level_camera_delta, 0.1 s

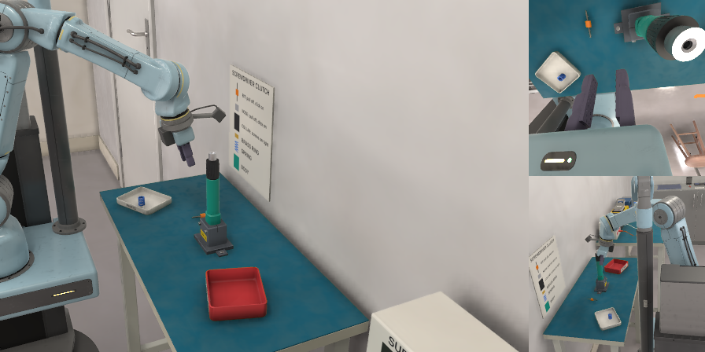R -154 470 1120, 22 97 14, 49 1 -87, 25. Base. Camera 669, 1 41 91, 100 -3 0

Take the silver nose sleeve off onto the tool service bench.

R510459471510492483500 B500500500
